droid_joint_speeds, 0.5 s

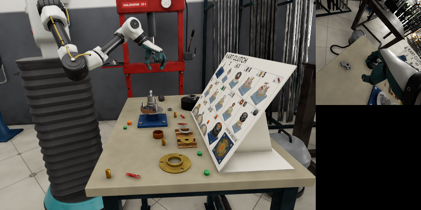R joints 6 40 123 26 -89 32, 445 -372 1043, 0 0 -100, 97 -25 0, 41, tips 15 19 124, 24 75 126, 6 75 126, -10 40 66, -21 39 60. Torso joints 443. Base. Camera 59 -1303 1185, 36 87 -32, 92 -40 -5

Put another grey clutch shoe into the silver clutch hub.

[0.03, -0.06, 0.00, -0.04, -0.04, -0.04, 0.56, 0.000, 0.000, 0.000, 0.000, 0.000, 0.000, 0.000, 0.000, 0.000, 0.000, 0.000, 0.000, 0.000, 0.000, 0.000, 0.000, 0.005, 0.018, 0.022]
